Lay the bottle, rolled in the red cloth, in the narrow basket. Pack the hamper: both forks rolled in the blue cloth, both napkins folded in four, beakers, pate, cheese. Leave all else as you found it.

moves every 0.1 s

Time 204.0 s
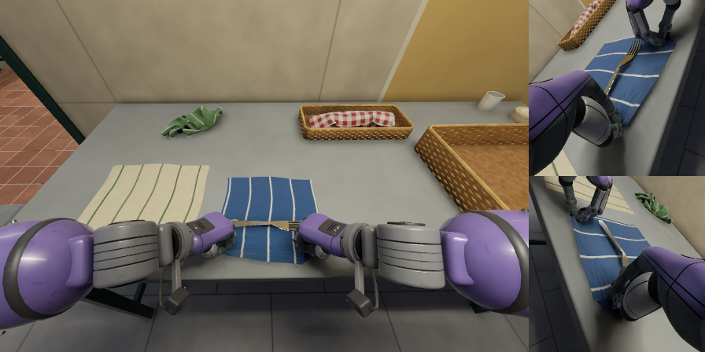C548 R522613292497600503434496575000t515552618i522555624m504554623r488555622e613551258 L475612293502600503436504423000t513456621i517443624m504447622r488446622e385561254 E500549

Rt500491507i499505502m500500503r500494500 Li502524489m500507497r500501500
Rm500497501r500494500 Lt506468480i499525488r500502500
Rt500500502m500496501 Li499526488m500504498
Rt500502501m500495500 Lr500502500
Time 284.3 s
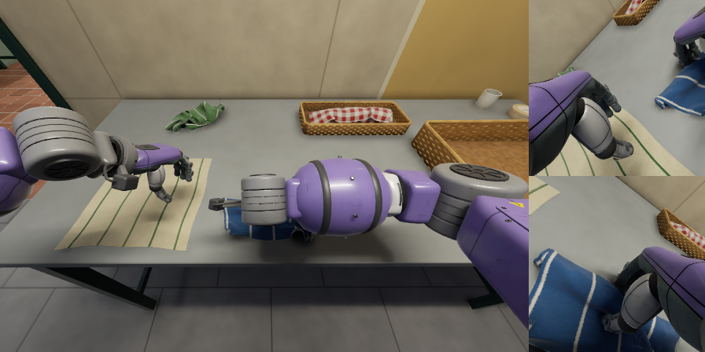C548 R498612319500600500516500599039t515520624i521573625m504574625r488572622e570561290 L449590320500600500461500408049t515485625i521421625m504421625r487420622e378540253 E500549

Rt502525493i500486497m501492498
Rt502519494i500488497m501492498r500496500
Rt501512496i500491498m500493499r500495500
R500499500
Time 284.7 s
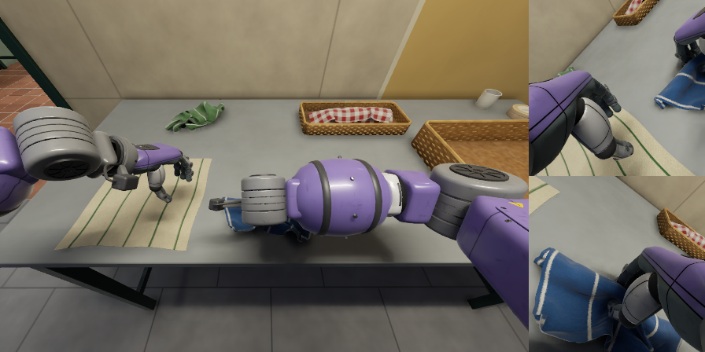C548 R498612319500600500516500599009t516540620i521563623m504565623r488567622e570561290 L449590320500600500461500408049t515485625i521421625m504421625r487420622e378540253 E500549

Rt501511497i499490498m500496500r500495500
Rt501513496i499489497m500496499r500494499
Ri499488496m500495499r500494499
Rt501515494i500487496r500494499
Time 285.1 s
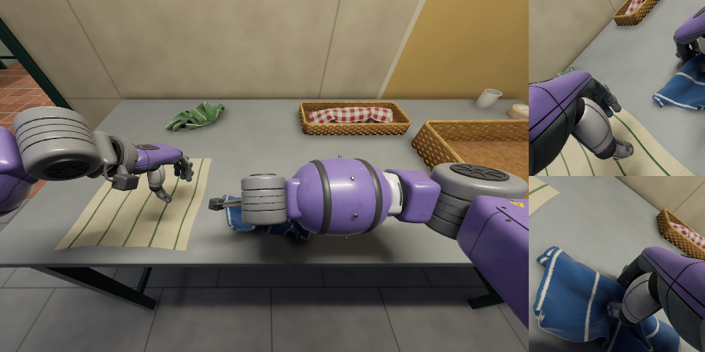C548 R498612319500600500516500599008t516539622i521562624m504561623r487563622e570561290 L449590320500600500461500408049t515485625i521421625m504421625r487420622e378540253 E500549

Rm500496499
Rt501516494i500487496
Ri499486496m500496499r500495499
Rt501517493
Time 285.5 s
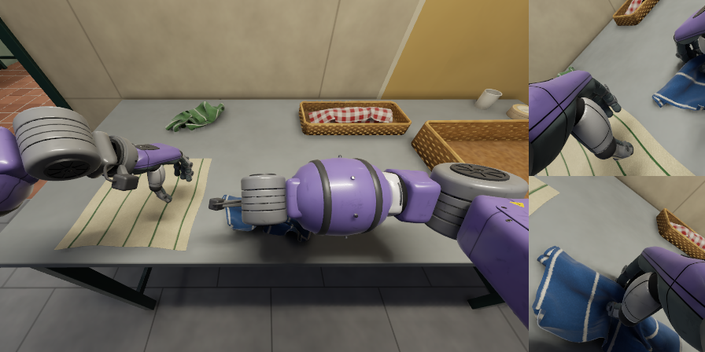C548 R498612319500600500516500599008t517538622i521561625m504560624r487562622e570561291 L449590320500600500461500408049t515485625i521421625m504421625r487420622e378540253 E500549

Rt501518493m500495499
Ri499486495r501495499
Rt501519493
Rt501520492i500485495m501495498
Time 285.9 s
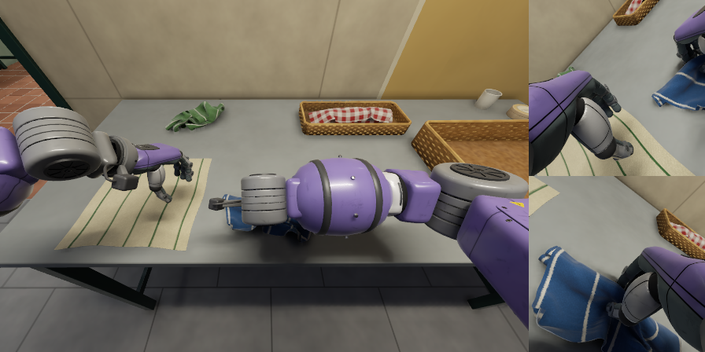C548 R498612319500600500516500599007t516537623i520561625m504559624r487560622e570561291 L449590320500600500461500408049t515485625i521421625m504421625r487420622e378540253 E500549

Rr501494498
hold
hold
Rt501521492
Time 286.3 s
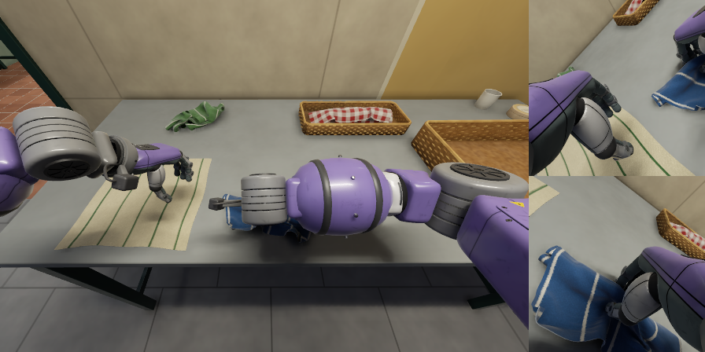C548 R498612319500600500516500599007t517537623i521560625m504559624r488559622e570561291 L449590320500600500461500408049t515485625i521421625m504421625r487420622e378540253 E500549

R500501500
R500498500
R500494500m500495498
R500492500t500518493i499486495m500496499
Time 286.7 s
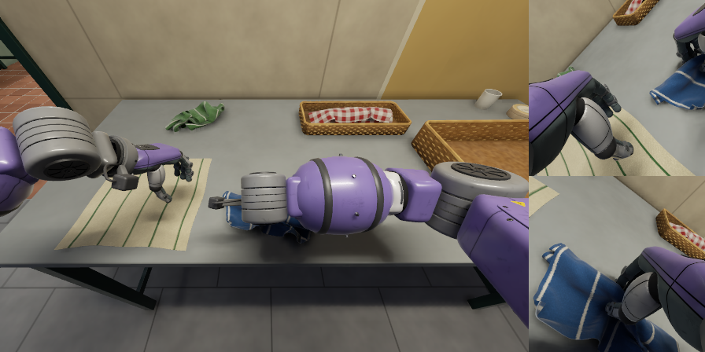C548 R498611319500600500516500599007t517537623i522561625m504559624r488557621e570561291 L449590319500600500461500408049t515485625i521421625m504421625r487420622e378540253 E500549

R499491500t499511496i499490497m500497499r500498499
R499487500m500497499
R500484500
R500483500t501512496i499490497
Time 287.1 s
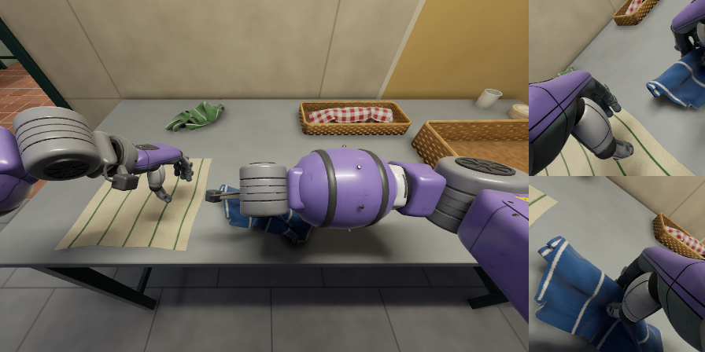C548 R498605319500600500516500599006t515538623i521559625m504559625r488555621e570559292 L449590320500600500461500408049t515485625i521421625m504421625r487420622e378540253 E500549

R500484500t501514495i499490496m500496498
R500489500t501512495i499491497m500496499
Rt502515494i500490496m500496499r500499500
Rt502517492i500488495m500495498
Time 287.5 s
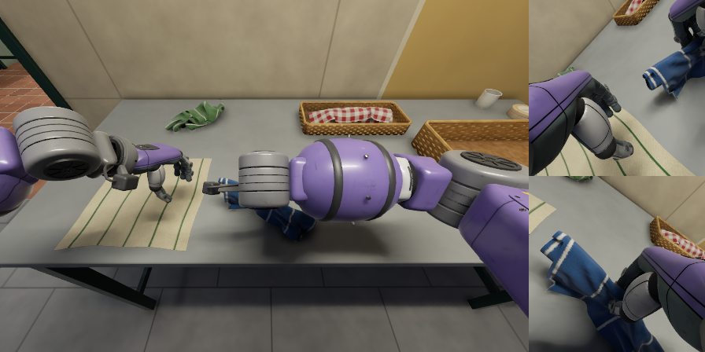C548 R498601319500600500516500599000t515542622i521556624m504557624r488555621e570557292 L449590320500600500461500408049t515485625i521421625m504421625r487420622e378540253 E500549

Rt502518492m500495498
Rr500499500
Ri499487495
Rm500495498r500499500
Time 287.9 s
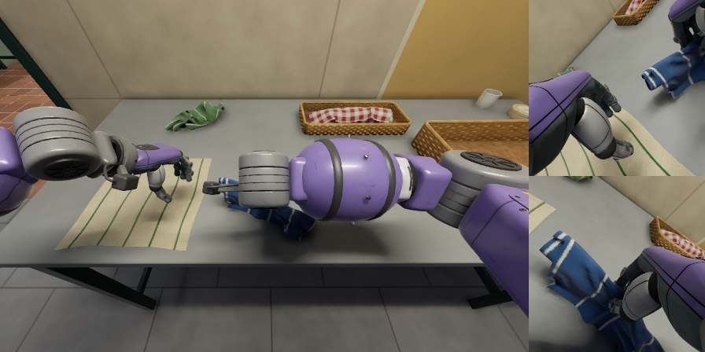C548 R498601319500600500516500599000t516543622i522556625m504556624r488554621e570557292 L449590320500600500461500408049t515485625i521421625m504421625r487420622e378540253 E500549

Rr500499500
hold
Rt502518492m501495498r500499500
hold
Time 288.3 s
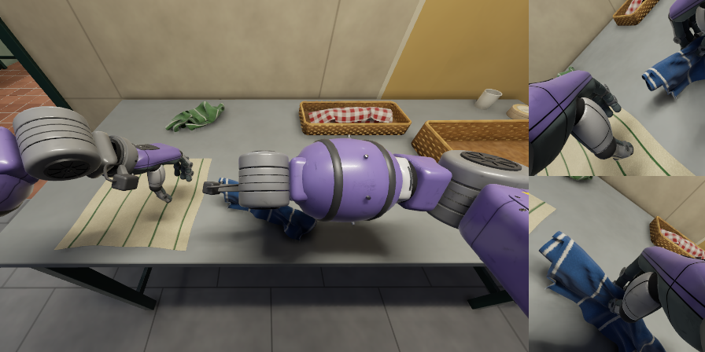C548 R498601319500600500516500599000t516543622i522556625m504556624r488553621e570557292 L449590320500600500461500408049t515485625i521421625m504421625r487420622e378540253 E500549

Ri498486495r500499500
R500501499r500499500
R500505497m500494497e500499501
R500508495t502519492r500499499
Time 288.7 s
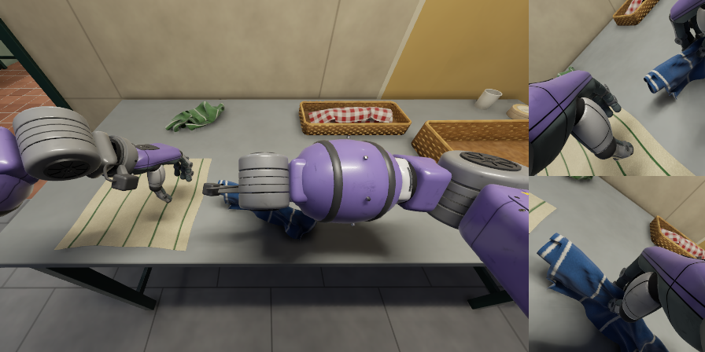C548 R498602318500600500516500599000t516543622i522555625m504556624r488552621e570557292 L449590319500600500461500408049t515485625i521421625m504421625r487420622e378540253 E500549

R500509494i498486494r500498499
R500509494r500499500
R501510493i498485494
R501510494m500494498
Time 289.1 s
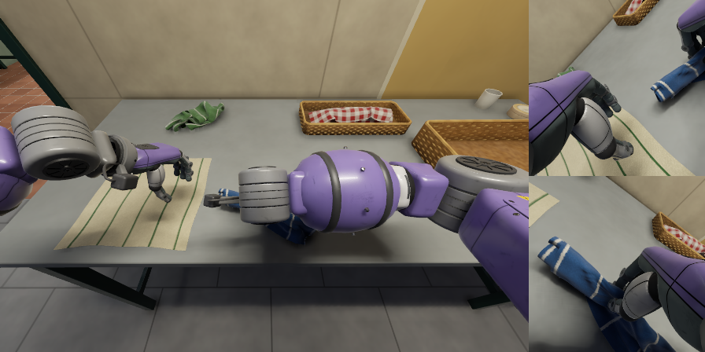C548 R498605316500600500516500599000t516543622i522556625m504555624r488551620e570559291 L449590319500600500461500408049t515485625i521421625m504421625r487420622e378540253 E500549

R500509495500498500500r500499500
R500507496500497500500t502519491
R501507496500496500500
R501508495499496500500i497484493m501495498r500498499
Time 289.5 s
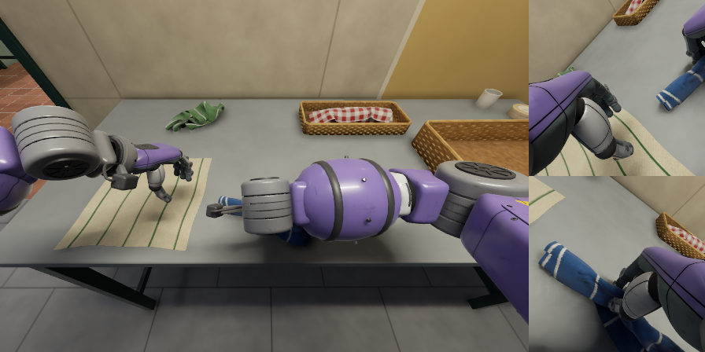C548 R498608314500600501512499599000t516544622i522557626m503554624r488550621e571560290 L449590319500600500461500408049t515485625i521421625m504421625r487420622e378540253 E500549

R501510495499496500500t502517493i497484494r500499500
R501511495499497499500t501512496i499487496m501497499
R502511495499498499500t501506498i500490496m500498499r500501501
Rt501501500i500493498m500498500
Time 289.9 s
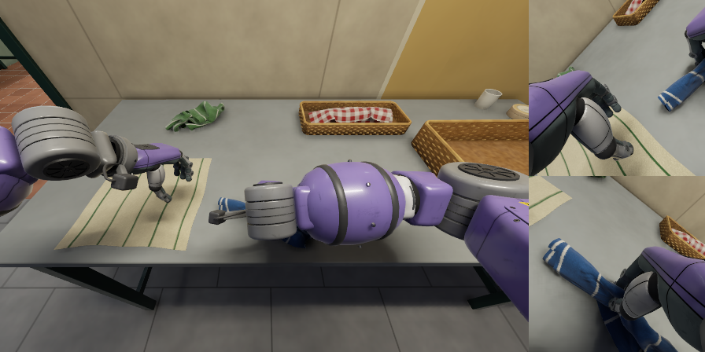C548 R498609313500600502508498600000t516544622i521557626m504555625r488550621e572561290 L449590320500600500461500408049t515485625i521421625m504421625r487420622e378540253 E500549

Rt500501500
R502510500
hold
Rt500501500i500497499m500502500r500502500
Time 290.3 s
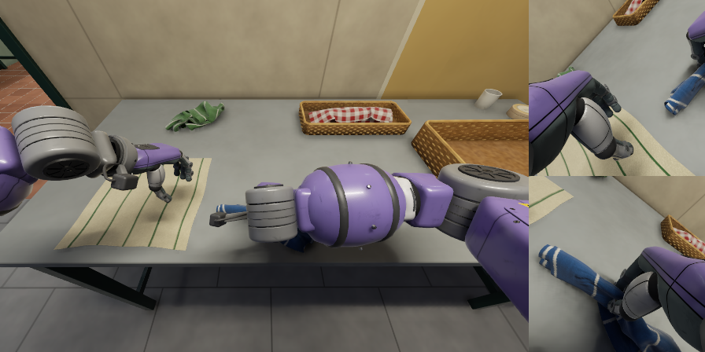C548 R498610313500600501508499600000t515542623i521556626m504554625r488551621e572561290 L449590320500600500461500408049t515485625i521421625m504421625r487420622e378540253 E500549

Rt500490501i500508500m500511501r499513502
Rt500477501i500519500m500521501r500524501
Rt499473501i500522499m500517500r501520500
Rt499479500i500516499m500514499r501516499
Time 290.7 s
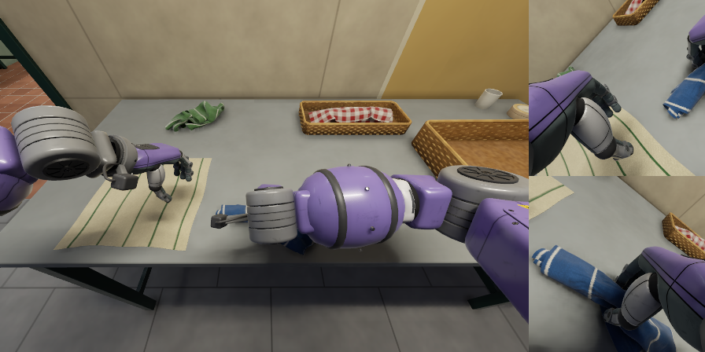C548 R498611312500600500508500600034t515523624i521572626m504572626r487571622e572561289 L449590319500600500461500408049t515485625i521421625m504421625r487420622e378540253 E500549

Rt500491500
Ri500502500
hold
hold
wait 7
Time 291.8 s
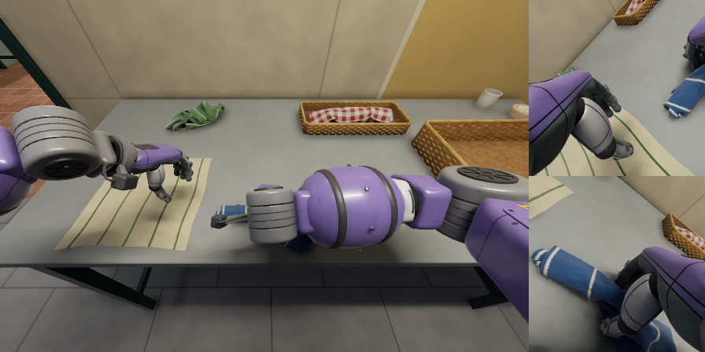C548 R498611312500600500508500600050t515514624i521579625m504579625r488579622e572561289 L449590319500600500461500408049t515485625i521421625m504421625r487420622e378540253 E500549

R500494500
R500489500
R500486500
R501486500e501491503
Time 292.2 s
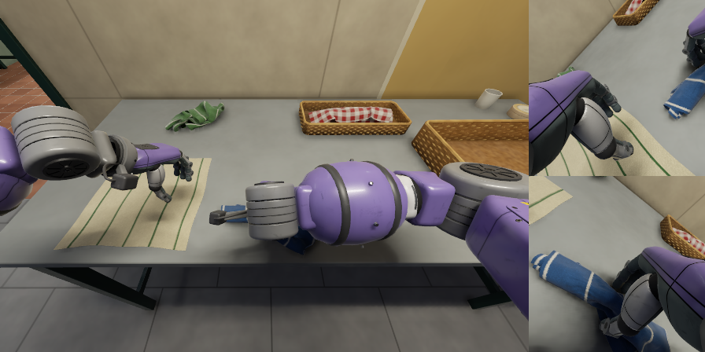C548 R498608312500600500508500600050t515514624i521579625m504579625r488579622e572560290 L449590319500600500461500408049t515485625i521421625m504421625r487420622e378540253 E500549

R504487500e503490503 L502500500
R507488500t500498500i500503500m500503500r500503500 L505501499500499500500t500502500i500498500m500499500r500499500
R514489501500499502500t500493500i500508500m500508500r500509500 L509502498500494498500t500508500i500493500m500493500r500493500
R520490501500498504500t500493500r500508500 L513503498500489496500t500508500i500492500m500492500r500492500
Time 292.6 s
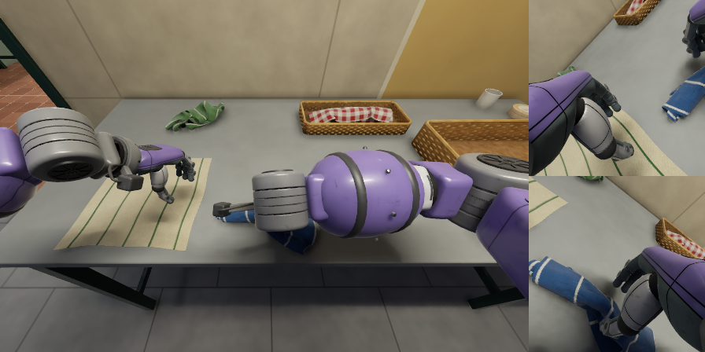C548 R502602312499600500507500600056t515511624i521583625m504582625r488583622e577556290 L451590319501600500464500407054t515488625i521418625m504418625r487418622e379540254 E500549

R525491501500497505500 L517504498499487495500
R529492501500497505500 L519504498499487495500
R531492502500498505500e539487477 L520504497499487495500
R530492502500498505500 L520504497499487495500
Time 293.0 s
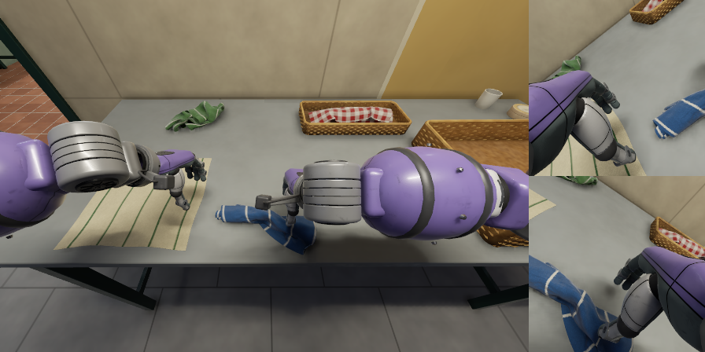C548 R513598313492600500503500600065t515507624i521587625m504587625r488588622e592553282 L459592318509600499483501401065t515493625i521413625m504413625r487412622e382545260 E500549

R529491502500497505500 L519505497499487495500
R527492501500497505500 L518505497499487496500
R518495501 L512502498500492497500e509505511
hold
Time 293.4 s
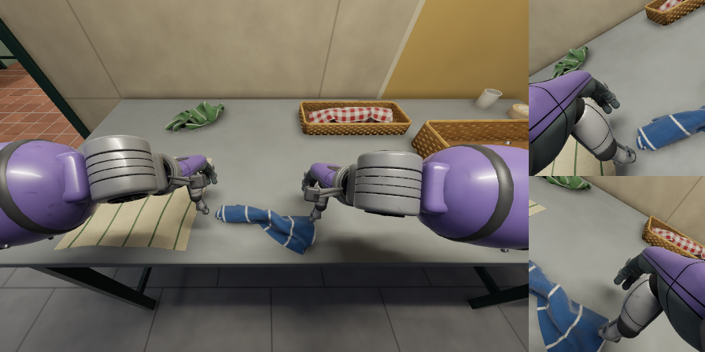C548 R523595314485599500500500600065t515507624i521587625m504587625r488588622e605548271 L466593317515599500500500400066t515493625i521413625m504413625r487412622e387549266 E500549

L499500500500500500500
R499500500
R500501499t500504500i500496500m500497500r500498500 L501501500t500499500i500502500m500502500r500502500
R497504497500502500500t500506500i500494500m500495500r500495500 L507505499500502501500t500498500i500503500m500501500
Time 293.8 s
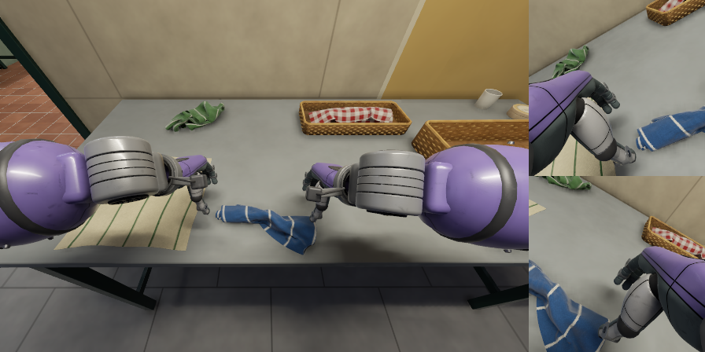C548 R524595313485599500500500600064t515507624i521586625m504586625r488587622e605548271 L466594317515599501500501400065t515493625i521413625m504413625r487412622e387549266 E500549

R494508495500505500500t500501500i500499500m500499500 L513509498500503501500t500489499i500508500m500504499
R492509493500506499500t500507500i500497500m500498500r500496500 L515511498500503501500t500500499i500501500m500501500
R492509493500506499500t500502500i500499500m500498500 L516511498500503500500t500502500i500498500
R492509493500506499500t500508499i500495500 L516510498500503500500
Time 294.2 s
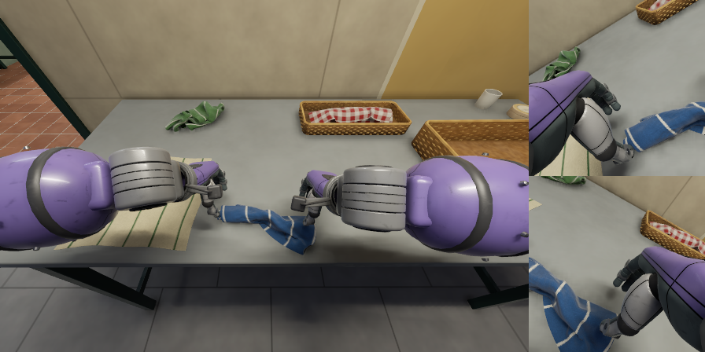C548 R521599311486599501508500600054t515514624i521582625m504583625r488582622e601552274 L472598316514599500496500400059t515490624i521416625m504415625r487414622e391553270 E500549

R492509493500505499500t500499500i500499500 L515510498500503501500
R493510493500505499500 L514511498500504501500
R494510494500505500500e490507506 L512511498500504500500
R496511496500503500500t500498500i500501500 L509512499500502500500
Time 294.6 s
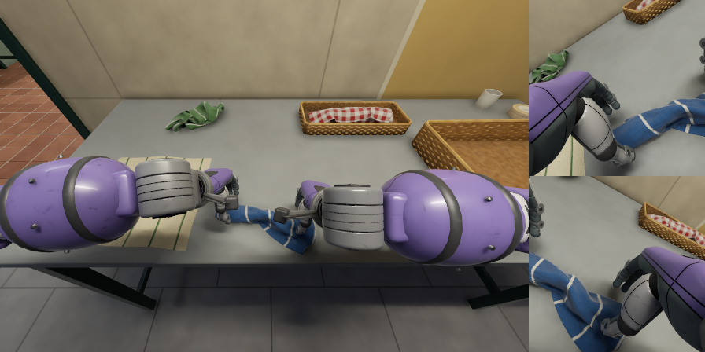C548 R518603308487599502516500599053t515513624i521581625m504581625r488582622e596556277 L478602315513599499490500400062t515492625i521415625m504415625r487414622e395557273 E500549

R498512498 L505513499
R499512499 L502512500
R499512499 L501512500
R500510500 L500510500e500501500
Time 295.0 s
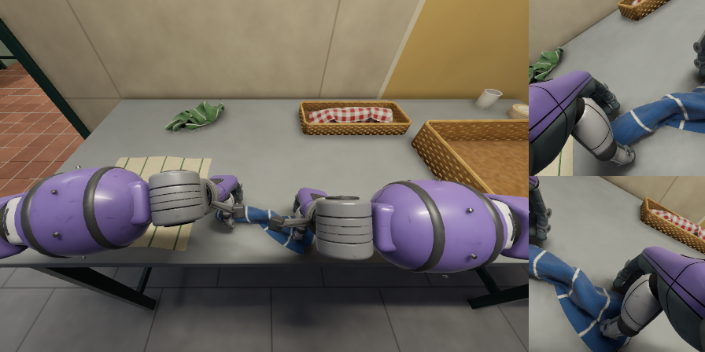C548 R517608307487599502516500599054t515512624i521581625m504581625r488582622e595559276 L480607315513599499490500400062t515492625i521415625m504415625r487414622e397560272 E500549

R500509500 L500509500
R500508500 L499507500
R500506500 L500506500
R501504500 L500504500
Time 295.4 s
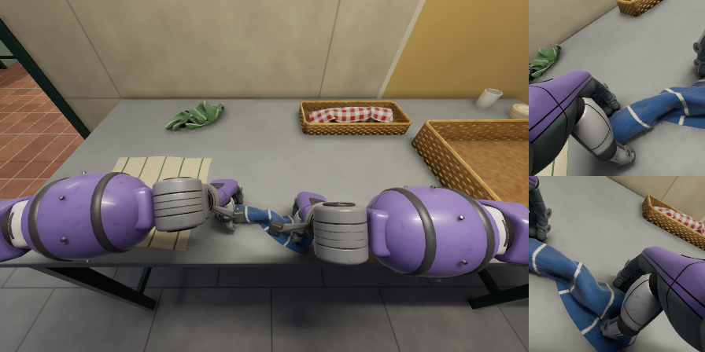C548 R517611307487599502516500599054t515512624i521581625m504581625r488582622e595561275 L480611315513599499490500400062t515492625i521415625m504415625r487414622e397560272 E500549

hold
Rm500500501
hold
Rt500503500i500497500m500498501r500497500 Lt500498500i500503500m500503500r500503500
R500501500t500509500i500492500m500493500r500492500 Lt500493500i500509500m500508500r500508500
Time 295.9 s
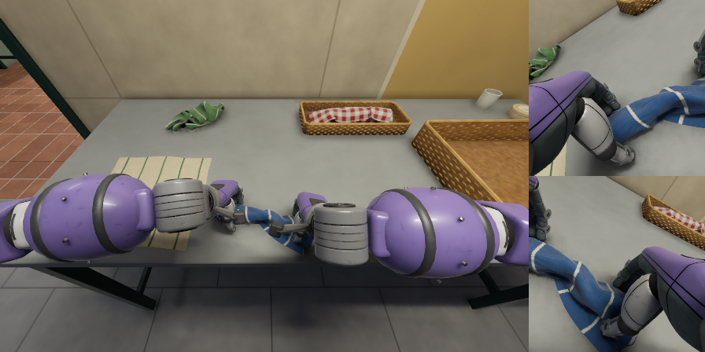C548 R517612308487599503516499599053t515513624i521581625m504581625r488581622e595561275 L480611315513599499490500400061t515492625i521415625m504415625r487415622e397560272 E500549

Rt500501500i500499500m500499500r500494500 Lt500489500i500512500m500512500r500512500
Rt501510499i500495500m500496500r500495500 Lt500489500i500511500m500512500r500512500
Rt501520496i500490498m500494499r500496500 Lt500491500i500505500m500505500r500506500
Rt502526493i500485497m500491498 Lt500497500i500503500m500503500r500503500
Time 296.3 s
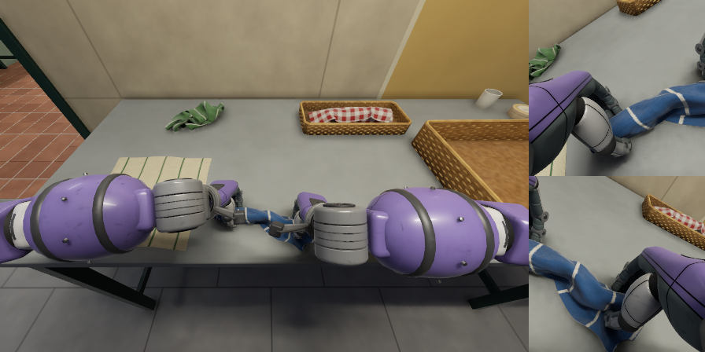C548 R517612307487599503516499599027t516530622i521570624m504574625r488573622e595561275 L480611315513599499490500400035t515479625i521428625m504428626r487428622e397560272 E500549

Rt502521494i500487497m500490498r500495500 Lt500501500i500501500r500502500
Rt502515496i499488498m500492499r500495500 Lt501491498i500506499m500505499r500507500
Rt502515496i499487498r500495500 Lt501481495i500511498m500507498
R500499500t502517495i499486497m500493499r500496500 Lt502475492i499515496m500509497r500505500
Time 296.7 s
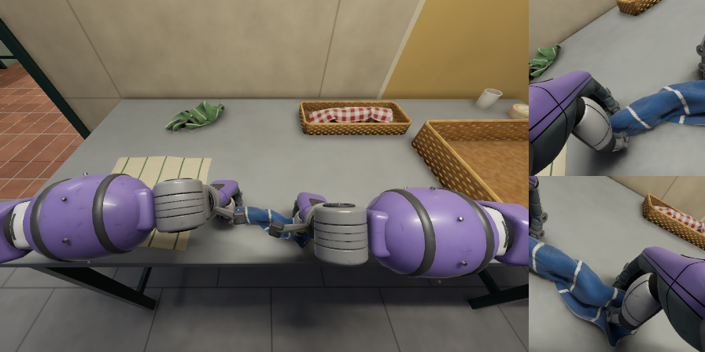C548 R517612307487599503516500599023t516532622i521570625m504570625r488567622e595561275 L480611315513599499490500400016t516467622i521437624m504434624r487434622e397560272 E500549

Rt502518494i500485496m500492498r500497500 L500499500t502481494i499512497m500508498r500504500
Rt501515496i500487497m500493499r500497500 Li500509498m500506499r500504500
Rt500508498i500491498m500495499 Lt501489497i500508498m500506499r500504500
Rt500506499i500492499r500498500 Lt501488496i500508498m500507499r500504500
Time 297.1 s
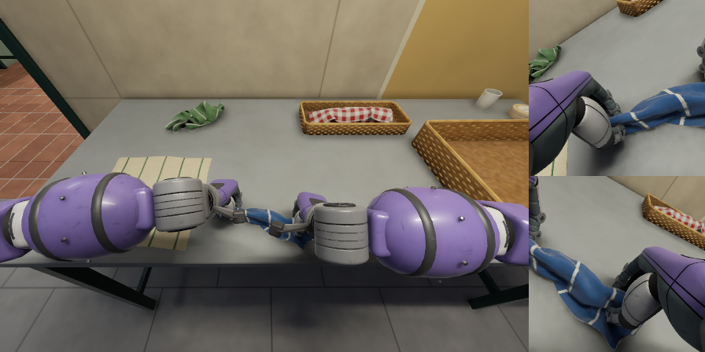C548 R517611307487599502516500599023t516530623i521569625m504568625r488564622e595561275 L480611315513599499490500400005t516460621i521442623m504437624r487439622e397560272 E500549

Lt502487495i500509497m500508498r500504500
Rt500508498 Lt502487495i500509497m501509498r500504499
Rt501510497i499492498m500496499r500499500 Lt502488495i499509497r500504499
Rt501509498 Lm500508497
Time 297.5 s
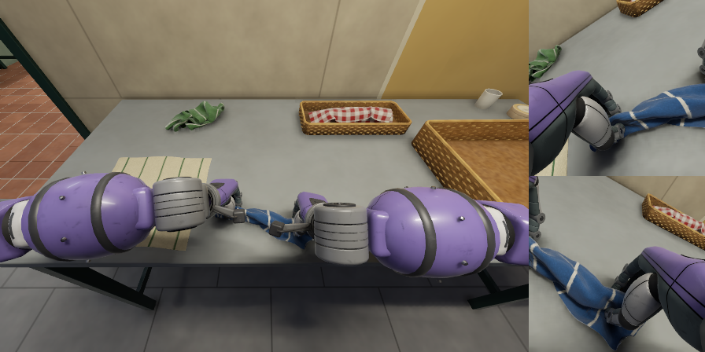C548 R517611307487599503516500599024t515529624i521568625m504568625r488563622e595561275 L480610315513599499490501400001t515458620i521444623m505440625r487444621e397560272 E500549

Lt502487495i499510497m500508497r500502500
Lm500508497
Li500511496r500502500
Lt503485494m500508497
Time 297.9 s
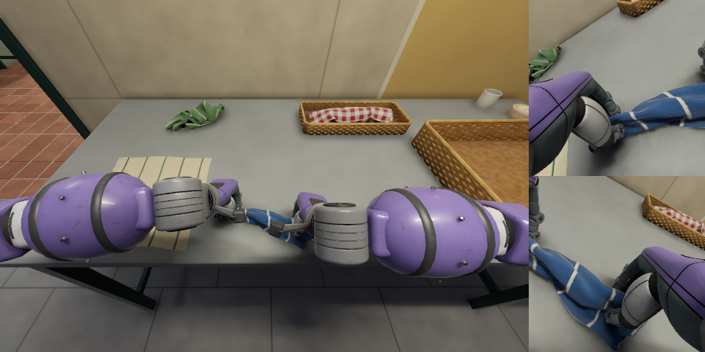C548 R517611307487599502516500599024t516529624i520567625m504567625r488563622e595561275 L480610315513599499490501400001t515458621i521444624m504441625r487446621e397560272 E500549

Li500511496m500508497
hold
R500499500 L500501499m501509497r500501500
R500496500 L500498499i499512496
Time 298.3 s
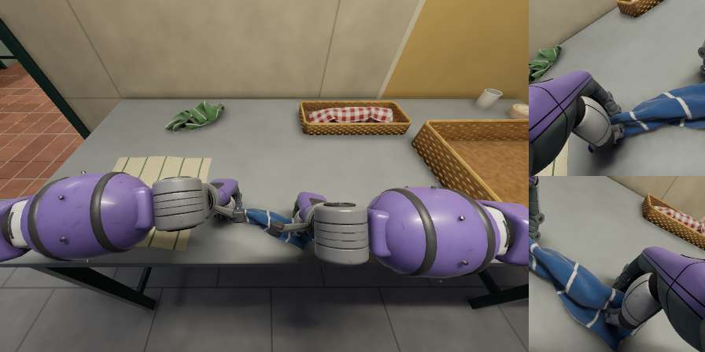C548 R517611307487599502516500599024t516529624i520567625m504567625r488563622e595561275 L480610315513599499490500400000t515458621i521444624m504442625r487447621e397560272 E500549

R500493501 L500495500t503484494r500501500
R499491501r500499500 L500492500i499512495r500501500
R499490500t500510498 L500490500t503483493i499513495m500507497r500502500
R500487501e500491504 L500488501t503482493m500507497
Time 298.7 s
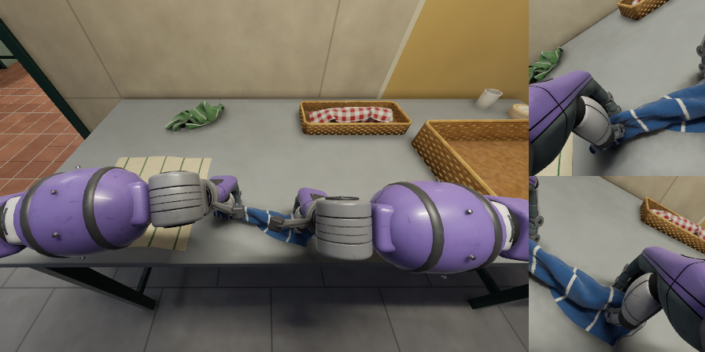C548 R517607307487599502516500599022t516529624i520568625m504565624r488562622e595559276 L480607315513599499490500400000t515458622i521445625m504445625r487448621e397559273 E500549

R500486502t501512497i500491498m501498500 L500486502
R500485503t501514496i500489498m501497500r500499500 L500485502i499514494m500507497r500501500
R500485503t501517495i500487497m500496499 L500485501t502481492m501507497r500502500
R500485504t501520493i500485496m500495498 L500484501i498515494
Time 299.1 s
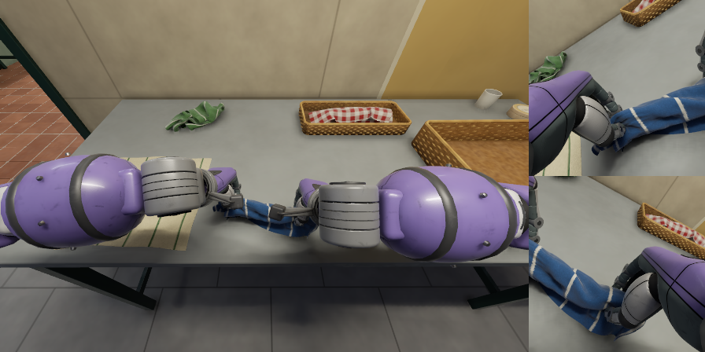C548 R517602309487599502516500599021t516530624i521568626m504564625r488561622e595556278 L480601316513599499490500400000t516458622i523444625m504446624r487450621e397556274 E500549

R500487503t502522492i500483495m500494498r500499500 L500486501
R500492501t502524491i499482495m500494498 Lm500507497
L500498501
Rt501512496i499490497r500498500
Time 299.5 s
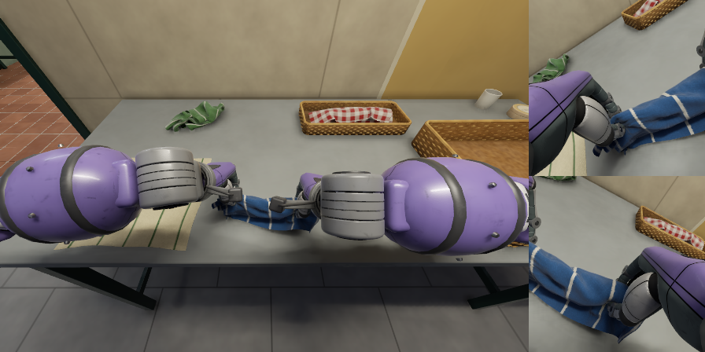C548 R517598309487599502517500599007t516539622i520561624m504560623r488560622e595554279 L480598316513599499490500400000t515458623i521444625m504447624r487451621e397555275 E500549

Rt501506499i500494499m500500501 Li499516494
Rt500506499i500494499m500500501r500498500
Rt499499501i501496500r500498500 Lt503480491r500501500
Rt500502500i500495499m500499500r500497500 Lm500507497
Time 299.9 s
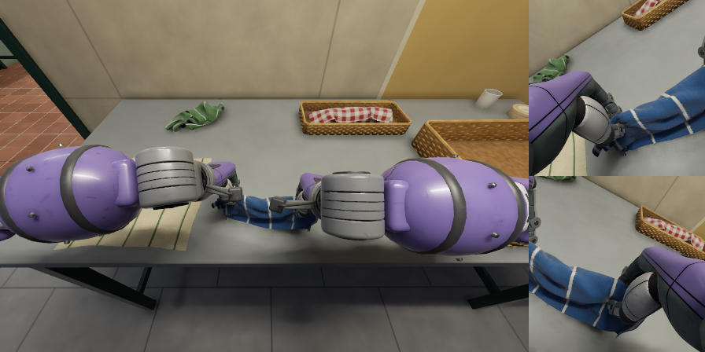C548 R517598309487599502516500599004t516540622i521559625m504559624r488557622e595554279 L480598316513599499490500400000t515458623i522445626m504447624r487451621e397555275 E500549

Rt500504499i500495499m500498500
Ri500495498 Lm501507497
Rt500505498i500495498m500498500r500498500 Li498516493
Ri500494498 Lt503479491
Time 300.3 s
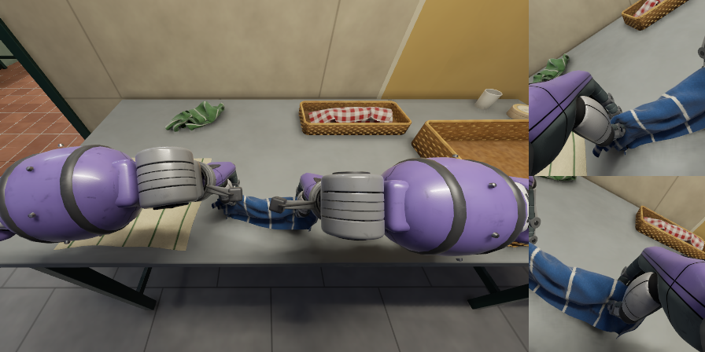C548 R517598309487599502516500599002t516540622i521558624m504557624r488555622e595554279 L480598316513599499490500400000t515458623i521445626m504448625r487452621e397555275 E500549

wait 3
Lr500501500
hold
R500493504500498500500 L500492501500498500500
R500484509500495500500 L500483503500495500500
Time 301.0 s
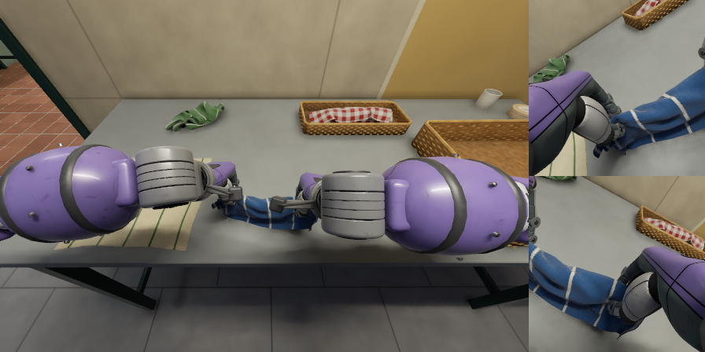C548 R517597310487599502515500599002t516540622i521557624m504557624r488554622e595554279 L480597316513599499491500400000t515458623i521445626m504448625r487453621e397555275 E500549

R501478512500493500500 L501478504500494500500e506489510
R501478513500492500500 L501478505500494500500
R501478513500492500500 L500478506500494500500
R501479513500492500500e504482501 L500479506500494500500
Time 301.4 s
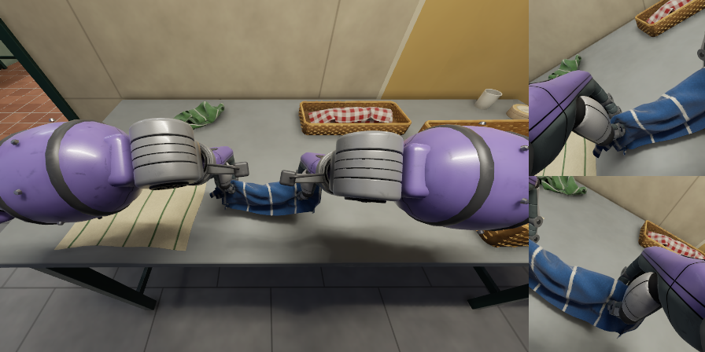C548 R518588315487599501504500600002t516540622i521557624m504557624r488554622e598548279 L480587318513599500500500400000t515458623i521445626m504448625r487453621e399551279 E500549

R500481514500495500500 L500480509500496500500
R500483515 L500483511
R500484516 L500484513
R500485517 L500485514
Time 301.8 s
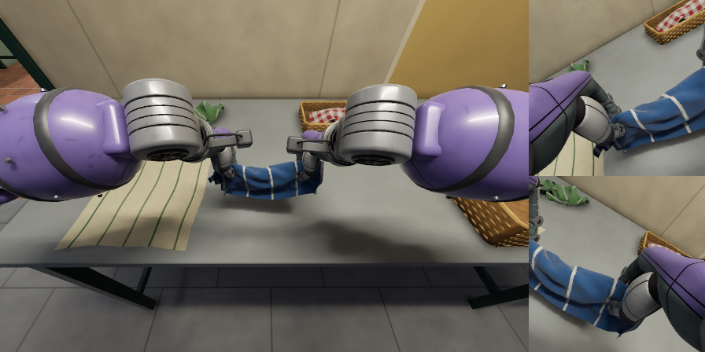C548 R518580322487599500500500600002t516540622i521557624m504557624r488554622e598542280 L480579323513599501504500400000t515458623i521445626m504448625r487453621e401547282 E500549

R500486517 L500486515
R500485518 L500485516
R500485517 L499485515e503489505
R500486517 L499486514e502489504
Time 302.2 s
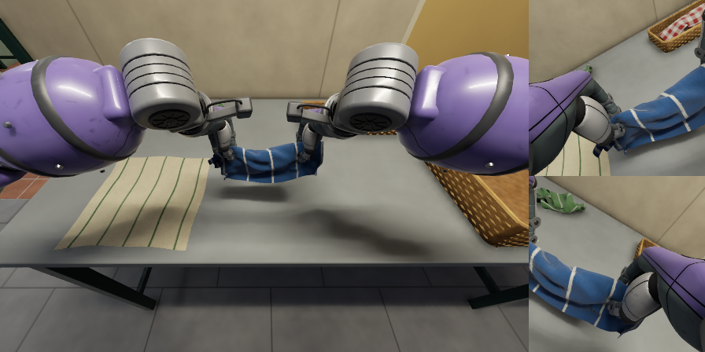C548 R518574329487599500500500600002t516540622i521557624m504557624r488554622e596539282 L479573329513599501504500400000t515458623i521445626m504448625r487453621e403543284 E500549

R500491512 L500490510
R500496505
hold
hold
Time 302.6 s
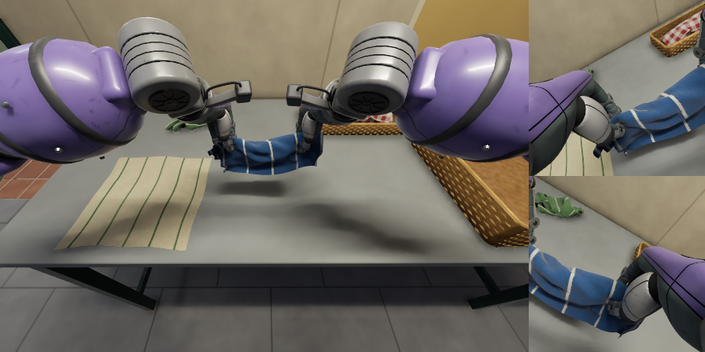C548 R518571332487599500500500600002t516540622i521557624m504557624r488554622e595538283 L480571332513599501504500400000t515458623i521445626m504448625r487453621e403542285 E500549

hold
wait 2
B500499500
B500497500
B500496500
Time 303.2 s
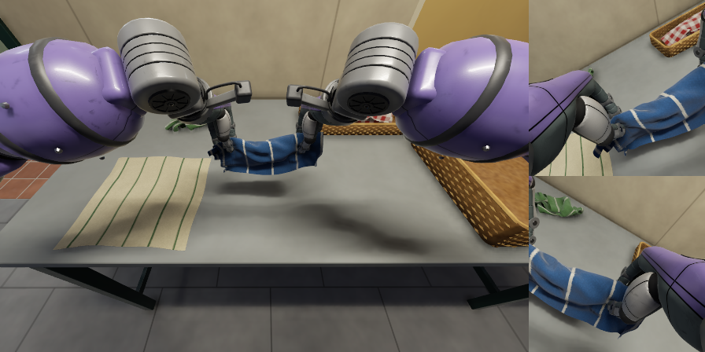C548 R518571332487599500500500600002t516540622i521557624m504557624r488554622e595538283 L480571332513599501504500400000t515458623i521445626m504448625r487453621e403542285 E500549

B500495500
B500494500
B500494500
B500493500
